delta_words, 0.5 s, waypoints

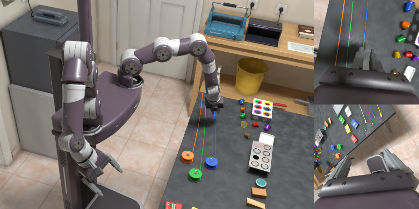R -94 976 829, 51 86 6, -59 40 -70, 94. L 421 1207 1562, 28 89 35, 96 -24 -15, 20. Base. Camera 2082, 5 60 80, 100 -8 0

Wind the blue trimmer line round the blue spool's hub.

R right 1 away 1 tipaway 0 L right 4 down 46 away 5 tipnear 20 tipleft 16 B500500500
